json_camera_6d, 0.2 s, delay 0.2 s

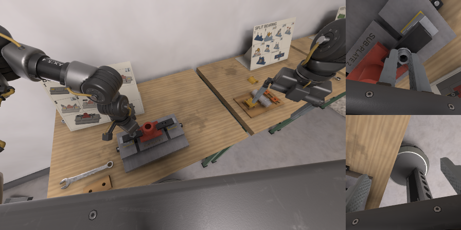R 337 -27 417, 0 56 83, 84 46 -31, 110. L -191 82 576, -1 55 83, -81 -49 32, 18. Base. Camera 644, 0 -56 -83
{"right": {"position": [0.337, -0.027, 0.417], "rotation": [0.550, -0.695, 0.464, 0.835, 0.457, -0.305], "gripper": 0.110}, "left": {"position": [-0.191, 0.082, 0.576], "rotation": [-0.581, 0.677, -0.452, -0.814, -0.487, 0.317], "gripper": 0.018}, "base": [0.000, 0.000, 0.000]}

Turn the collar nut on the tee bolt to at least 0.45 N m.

{"right": {"position": [0.337, -0.027, 0.417], "rotation": [0.550, -0.695, 0.464, 0.835, 0.457, -0.305], "gripper": 0.110}, "left": {"position": [-0.191, 0.083, 0.576], "rotation": [-0.939, 0.284, -0.194, -0.344, -0.781, 0.521], "gripper": 0.000}, "base": [0.000, 0.000, 0.000]}
